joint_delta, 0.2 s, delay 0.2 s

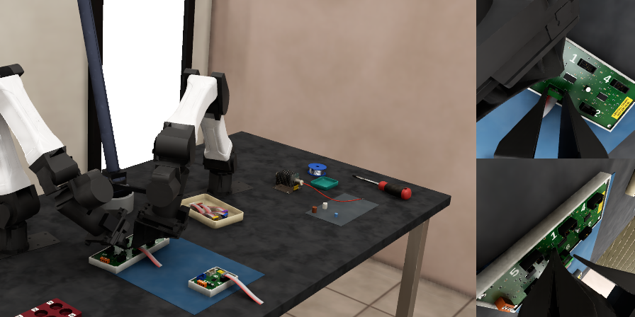R joints 18 -23 159 9 54 21, 227 -127 25, 26 71 -66, -25 71 66, 0. L joints 55 40 71 68 79 91, 251 -107 41, -16 -12 -98, -58 81 -1, 19. Camera 1462 -980 779, -68 65 -34, 67 74 7

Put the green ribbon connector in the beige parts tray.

L500501504495500500488
